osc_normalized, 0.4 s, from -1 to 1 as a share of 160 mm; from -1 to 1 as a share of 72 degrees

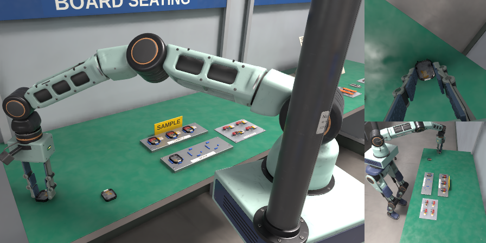R 433 540 826, 0 0 -100, 47 88 0, 37. Base. Camera -343 435 1413, 82 -35 -46, -39 -92 3

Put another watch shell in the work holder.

[0.000, 0.000, 0.025, 0.000, 0.000, 0.000, 0.54, 0.000, 0.000, 0.000]
